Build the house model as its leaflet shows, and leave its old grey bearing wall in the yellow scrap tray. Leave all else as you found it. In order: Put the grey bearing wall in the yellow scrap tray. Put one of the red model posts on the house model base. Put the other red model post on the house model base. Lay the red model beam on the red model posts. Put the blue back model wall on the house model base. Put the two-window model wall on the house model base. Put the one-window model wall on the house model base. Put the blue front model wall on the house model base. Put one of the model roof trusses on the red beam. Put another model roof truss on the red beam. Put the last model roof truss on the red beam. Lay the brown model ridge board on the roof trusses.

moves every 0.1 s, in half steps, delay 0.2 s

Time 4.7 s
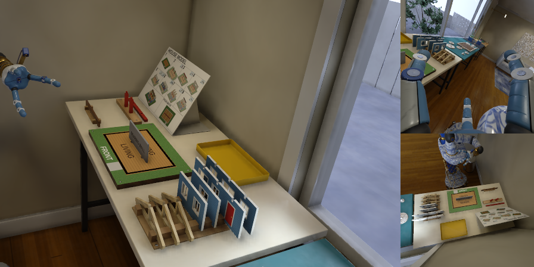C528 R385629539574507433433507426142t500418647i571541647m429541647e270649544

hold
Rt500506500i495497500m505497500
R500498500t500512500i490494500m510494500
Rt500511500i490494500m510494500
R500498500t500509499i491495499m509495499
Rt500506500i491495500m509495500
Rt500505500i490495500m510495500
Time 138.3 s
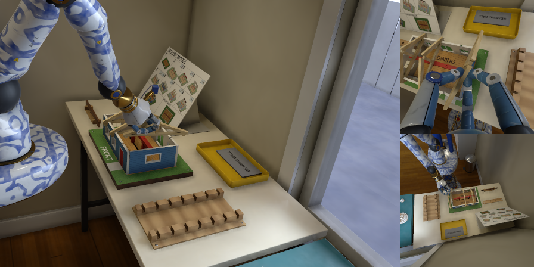C528 R480648535542571557532547418002t500485646i506503645m495504646e431535461

R478530533508486497500e543538502
R480524522e529520517
R489514510500498500500
R497504503
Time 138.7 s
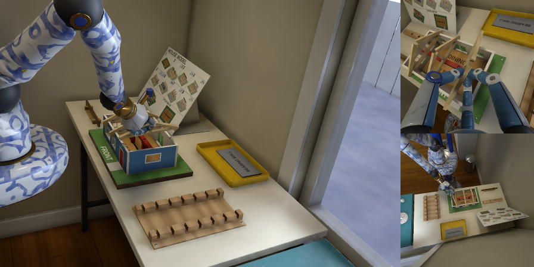C528 R475654544534566567545551427002t500485646i506503645m495504646e442544457

hold
hold
R504508505494506506500
R507514508488510513500
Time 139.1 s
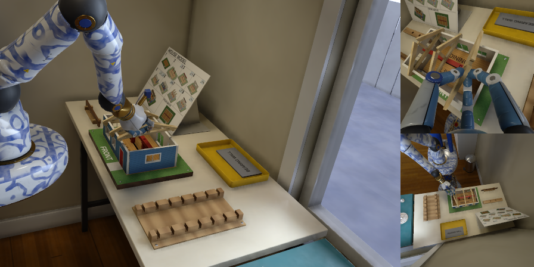C528 R474655545534566567546551427002t500485646i506503645m495504646e444545459

R505514507489508510500
R500510500
R495508498
R495504498501500497500
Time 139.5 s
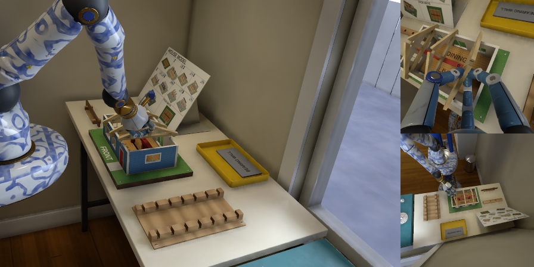C528 R475658546533572561539549422002t500485646i506503645m495504646e443543465

R495504498502500495500
R497508497502500495500
R499508498
R502506499501500497500
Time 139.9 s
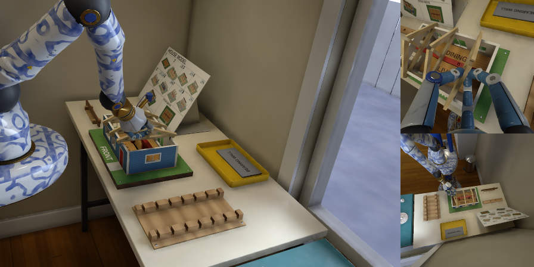C528 R474659545534571562540549422002t500485646i506503645m495504646e444544466

R501506497
R501504497497500499500
R500502500487500494500
R498500505475500490500
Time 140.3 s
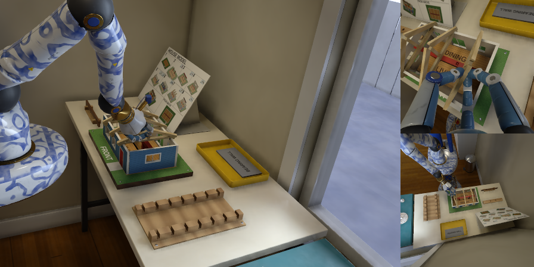C528 R474660545535570562541549423002t500485646i506503645m495504646e446546466

R495498510469502485500
R492498513467502484500
R492500513467502486500
R494502513473502489500
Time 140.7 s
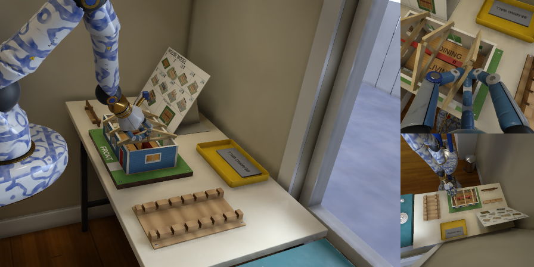C528 R473660546542576550544531416002t500485646i506504645m495504646e440540480

R496504508483500493500
R499502503
hold
hold
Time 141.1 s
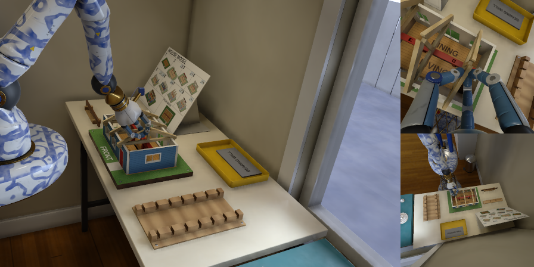C528 R472660548548580538545515412002t500485646i506504645m495504646e430535496

R498504505485502493500
R494508513474502486500t500514493i484490488m517489487
R493508511481500490500t500505498i494497497m506496497
R499504503492500496500t500499500i500501500m499500500
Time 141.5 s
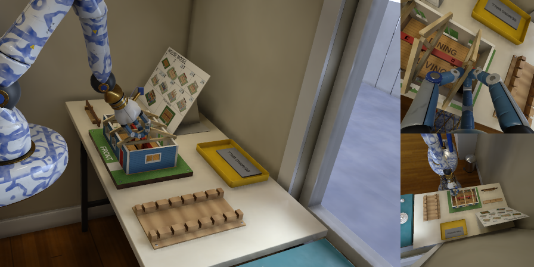C528 R472661549550580532545507411002t500485646i506504645m495503646e427535500

Rt500499500i501500500m499500500
Rt500499500i501501500m498501500
Rt500498499i501501499m498501499
Rt500497499i502501499m498501499
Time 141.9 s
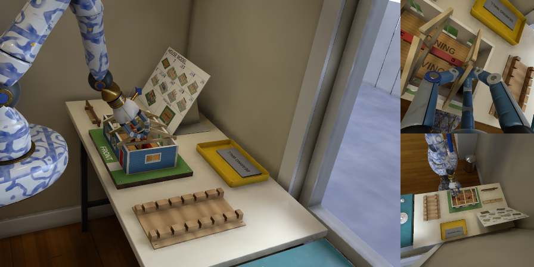C528 R472661550553580527545500411007t500483646i508505646m493505647e423536507

hold
Rt500499500i504502500m496502500
R500490500t500498501i507504501m492504501
R498474501t500499501
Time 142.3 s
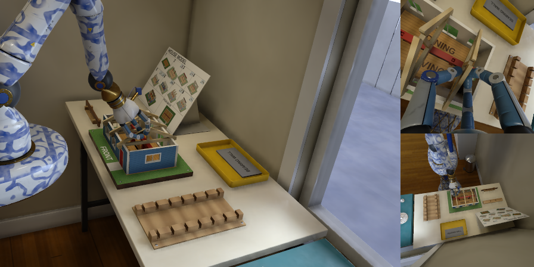C528 R472661550553580527545500411011t500480645i509506645m492506646e423536507

R493458509500498500500t500501501i505502501
R482448526501494497500m497501500
R471456544501484497500
R461474558503474497500
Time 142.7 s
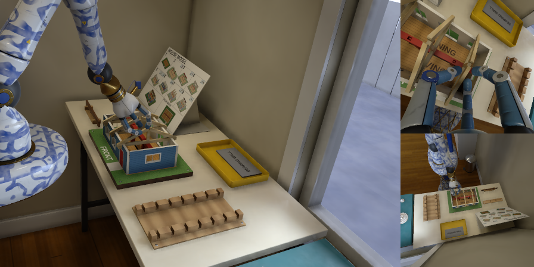C528 R471655551553580528546500411022t500480647i516509646m484510647e418532505

R458488566502468495500
R456492569502464495500
R455494569503462497500
R456496569501464497500
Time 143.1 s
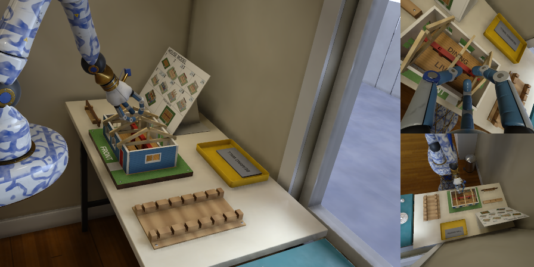C528 R463650562550578537560500420022t500481647i516509646m483510646e412530505

R458500568499464498500
R457504570499462498500
R456506569497462499500
R456508569496464499500
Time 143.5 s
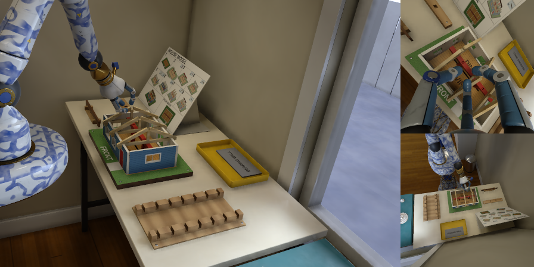C528 R451649580538577551582497442022t500481647i517509646m483510646e413531507

R457512570493464498500
R457514570491464499500
R458518568490466501500
R460520567490466501500
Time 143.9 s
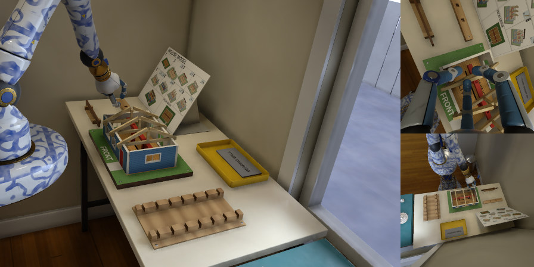C528 R442651593527579556593494464022t500481647i517509646m483510646e414535514

R460522567489466500500
R460526567487468500500
R459528565485468501500
R459532565483468500500
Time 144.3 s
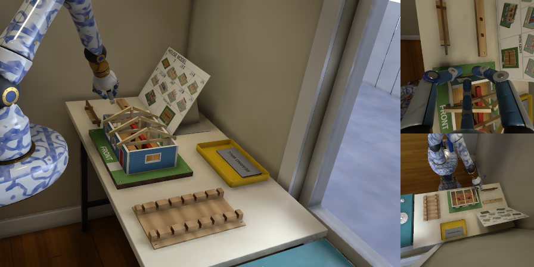C528 R432657610511584553599492493022t500481647i517509646m483510646e412541525

R461534565483470500500
R461536565483470500500
R463538564481470500500
R463540564481470500500
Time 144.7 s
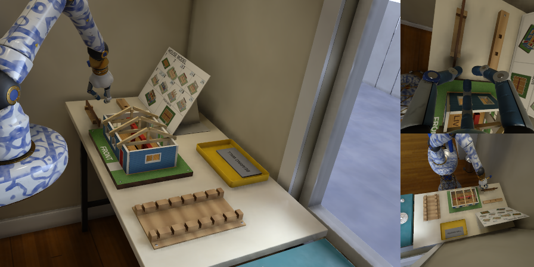C528 R422664624500591542598492517022t500481647i517509646m483510646e406552538

R465546557485472501500
R471558549487476500500
R482558534492484501500
R493546517
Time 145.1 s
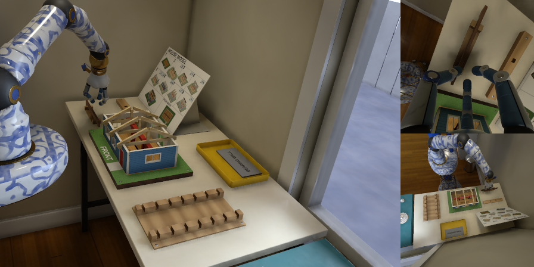C528 R414674637492596527592496539022t500481647i517509646m483510646e403570551

R498528505500498500500
hold
R500502500502500499500
hold
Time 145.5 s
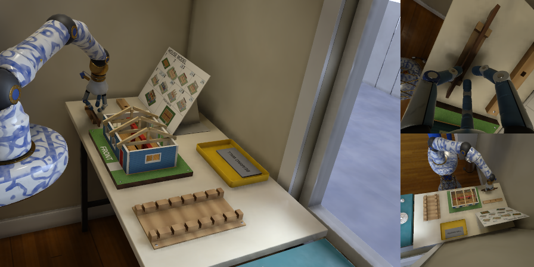C528 R412683640491597523590498544022t500481647i517509646m483510646e403583556

R500498500
R498504501501500502500
R494512502503500503500
R494518502503500503500
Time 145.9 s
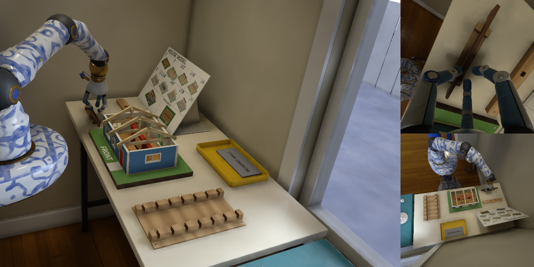C528 R412683640491597524590497544022t500481647i517509646m483510646e403583556

R496524501
R500524500t500505500i496498500m504498500
R500522500
R500516500t500505500i496498500m504498500
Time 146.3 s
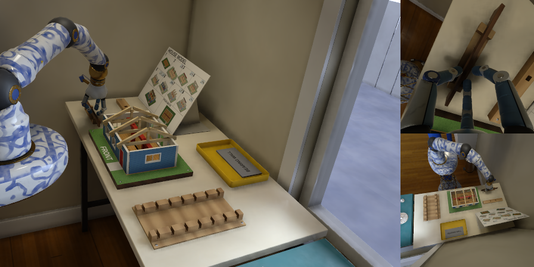C528 R411688640489596525590498544022t500481647i517509646m483510646e403586556

Rt500505500i496498500m504497500
Rt500501500i496497500m504497500
Rt500500499i496497500m504497500
Ri495497500m499500500
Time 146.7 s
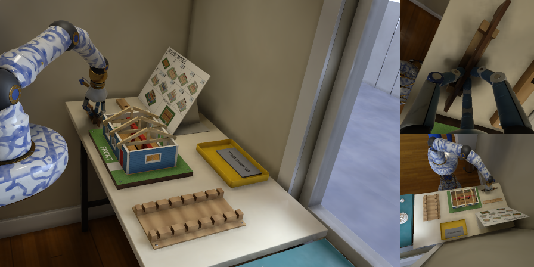C528 R411691641489596525590498544012t500486648i512507647m488507647e404588557

Ri495496499
R500500500i494496499
Rt500505498i495496496m506496497
Rt500512494i487491490m516491491
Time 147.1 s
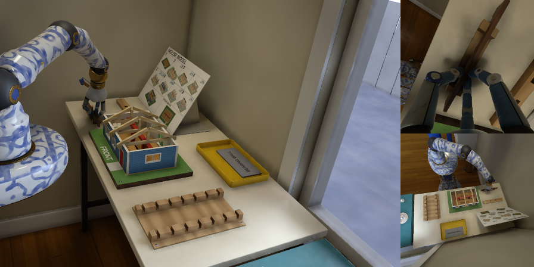C528 R411691641489596525590498544010t500484647i508505647m488507647e404588557

Rt500519490i480487484m523487485
Rt500520489i480486484m520488486
Rm520488485
Ri480487484
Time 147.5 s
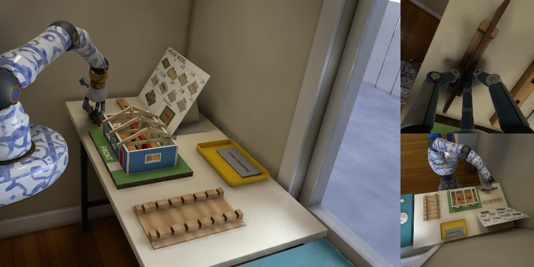C528 R411691641489596525590498544003t500486646i504504645m494505645e404589557

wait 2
R502484499
R502468499
R502452499
R503440501
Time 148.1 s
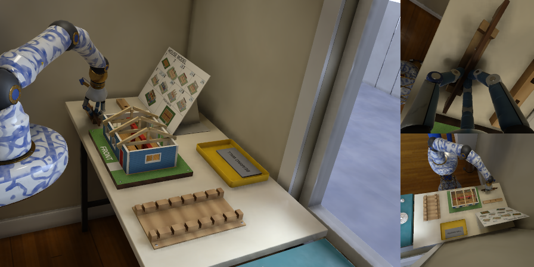C528 R411690641489596525590498544002t500486646i504504645m494505644e404588557

R504418501
R506402500
R508394497499500503500
R511396490
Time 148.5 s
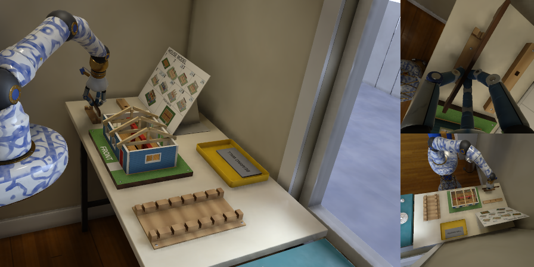C528 R412679641489596526590498544002t500486646i504504645m494505644e403578554

R525406474
R540416456499500503500
R554440436
R562466425
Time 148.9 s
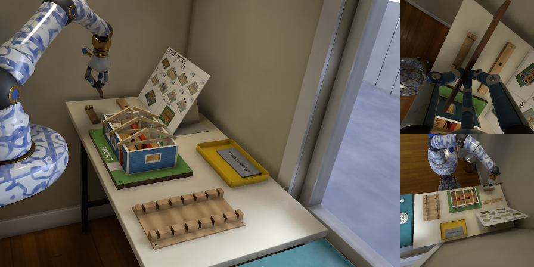C528 R415654638489596526590499544002t500486646i504504645m494505644e404565548

R564482418499500503500
R565492415
R567496415
R567496415499498503500
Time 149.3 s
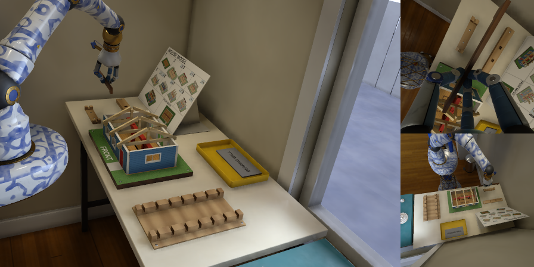C528 R428645622487596526590500544002t500486646i504504645m494505644e410552537

R568496416
R568498416
R566498417496500501500
R566496417497500503500
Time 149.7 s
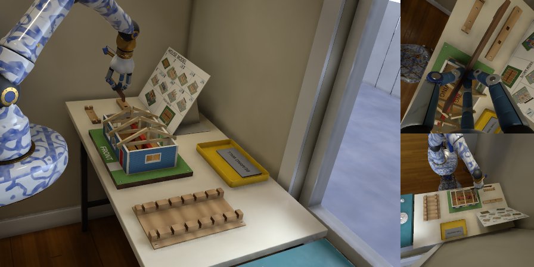C528 R443644604486596526590501545002t500486646i504504645m494505644e418545526

R567496415
R565498415
R557508422
R548518432
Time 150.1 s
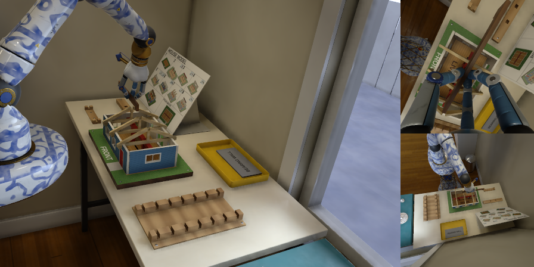C528 R458644585485596525590503545002t500486646i504505645m494505644e424541516

R533522450
R518520466
R507512483
hold
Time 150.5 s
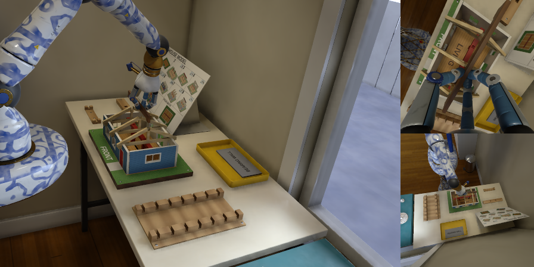C528 R469647571485596524589503545002t500486646i504505645m494505644e429541510

hold
hold
R501506504497500499500
R503512508495498498500
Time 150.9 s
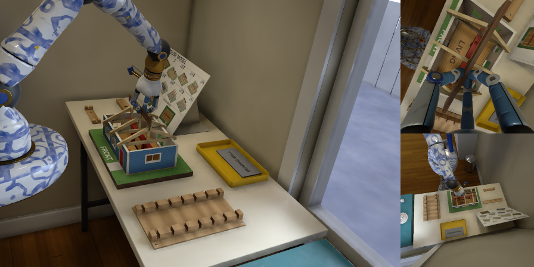C528 R470649569485596524589503545002t500486646i504505645m494505644e430541510

R503518508495498498500
R503518501
R500518500
R500516500
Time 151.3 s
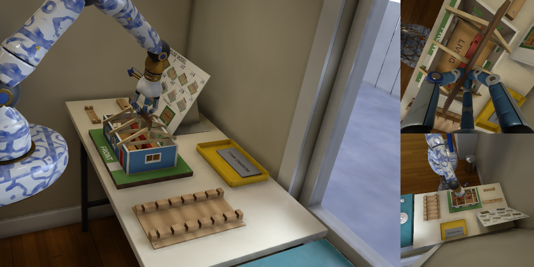C528 R470651570486597521589503545002t500486646i504505645m494505644e431543512

R501510496
R503504490
R504504492503502501500
R503508497505502502500
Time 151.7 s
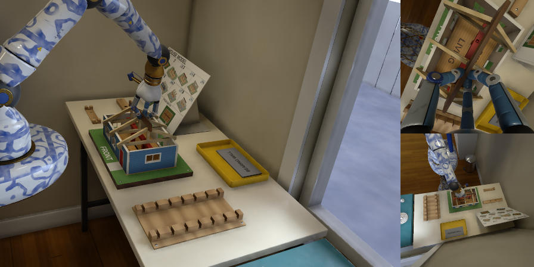C528 R470655569486597521589503545002t500486646i504505645m494505644e432544513

R500512500
R499512503503498501500
hold
hold
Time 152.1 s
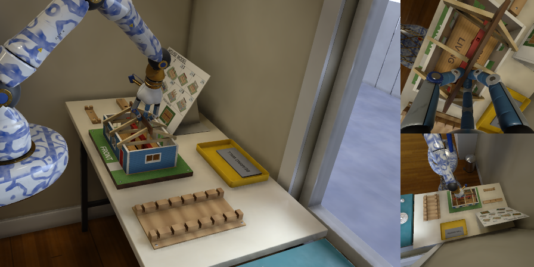C528 R471656569485596523589503545002t500486646i504504645m494505644e434545512

hold
Rt500510496i489493493m510494494
R498502501t500501500i499500500m501500500
Rt500499500i501500500m499500500
R500502500t500499500i501501500m499501500
R500500500t500498499i501500499m499500499
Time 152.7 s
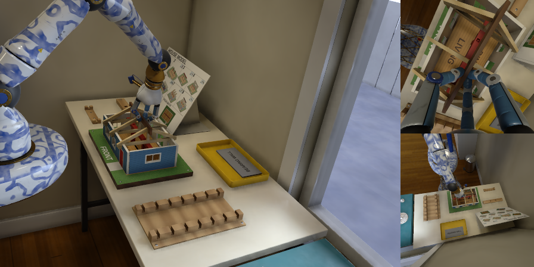C528 R471657569485596524589503546005t500485647i505505646m493506645e434545512

R500496500t500502499i499499499m501499499
R500480500t500498499i502501499m498501499
R499460498500502500500i502501500m498501500
R498436494504508501500t500491500i513506501m491505501
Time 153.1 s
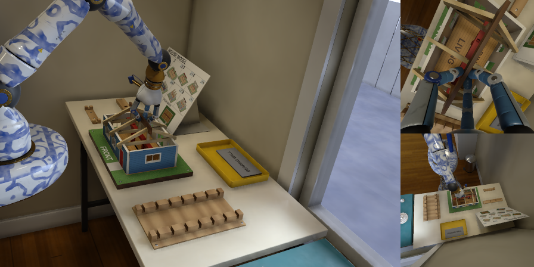C528 R471657569485596524589503546008t500483646i506506645m492506645e434545512

R497422491509516501500t500486500i517508501m486507501
R494430483513524502500t500483501i519510501m482509502
R493446481517532500500t500483500i518510500m482510501
R492454477518534502500t500483500i518509500m482510501
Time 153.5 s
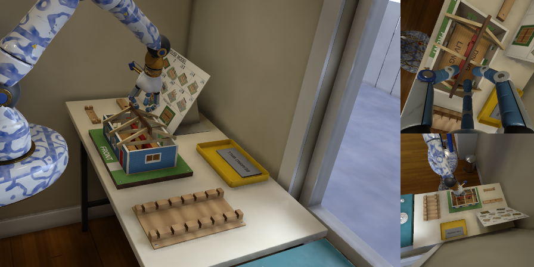C528 R470642567487595530593501538032t500472646i519512646m482511645e429539507

R491456475518532502500t500487500i515508500m485508500
R489458474518532502500t500493500
R489458474517534500500t500498500
R491458475517532500500
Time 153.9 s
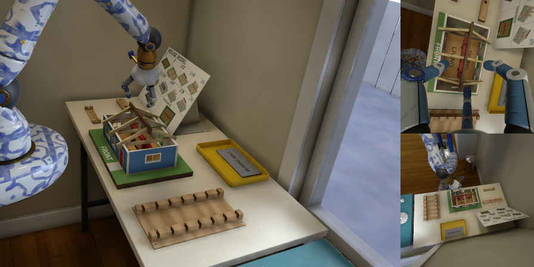C528 R469633563494590543599499516072t500454646i537522646m463521647e420530496

R492462477517528500500
R494472483513522502500
R496480489509516501500
R499490496
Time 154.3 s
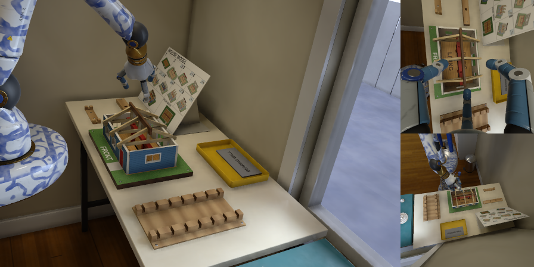C528 R467623558507583556599499490080t500452646i542524646m459524646e409524488

hold
hold
hold
hold
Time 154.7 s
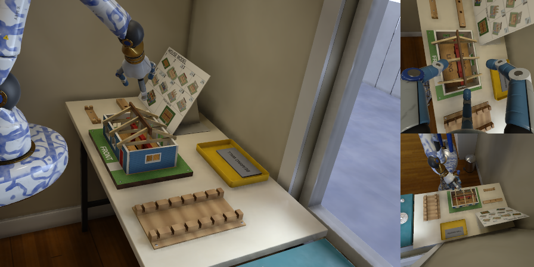C528 R467621557509581557599499485080t500452646i542524646m459524646e405523485

hold
hold
hold
hold
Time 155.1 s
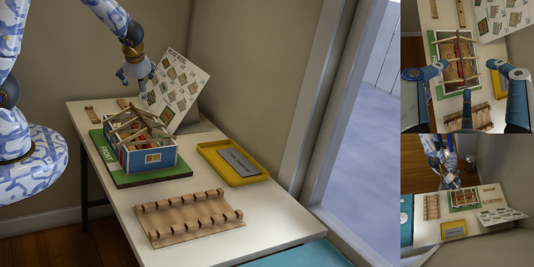C528 R467621557509581557599499485080t500452646i542524646m459524646e405523486

hold
hold
hold
hold
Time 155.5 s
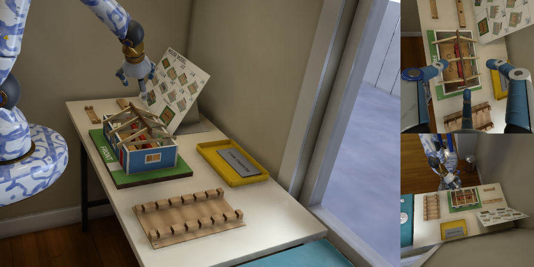C528 R467621557509581557599499485080t500452646i542524646m459524646e405523486

done
